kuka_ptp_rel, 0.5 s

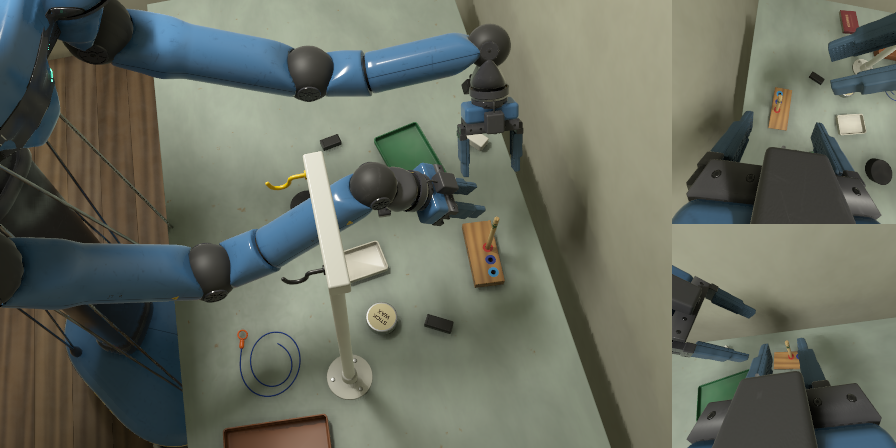R joints -32 43 75 -4 -65 5, 723 172 266, 71 36 -60, 46 -89 0, 38. L joints 16 59 45 39 -99 -79, 747 269 233, 20 -58 -79, -94 -33 0, 84. Torso joints 600. Base. Camera 695 -459 1410, -15 42 -90, 97 24 -6

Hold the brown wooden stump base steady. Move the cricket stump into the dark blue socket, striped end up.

L: PTP_REL {A1 0.01, A2 -0.06, A3 0.13, A4 0.01, A5 -0.07, A6 0.04}
SET_torso({t1 -45.9})
